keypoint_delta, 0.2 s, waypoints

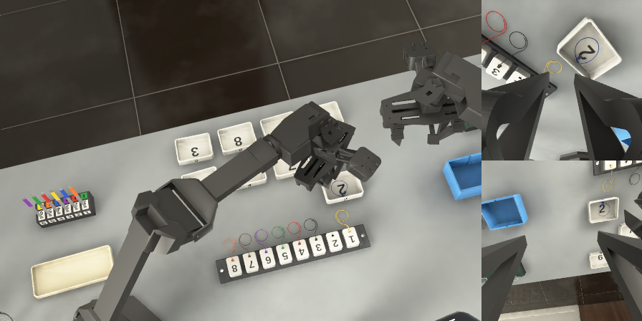R 235 976 532, 0 100 2, -100 0 -9, 66. L 88 1131 523, 16 97 -15, 60 2 80, 23. Camera 1228, -7 89 45, 100 8 0

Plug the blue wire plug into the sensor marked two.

R500500500 L534530512493496445464494483
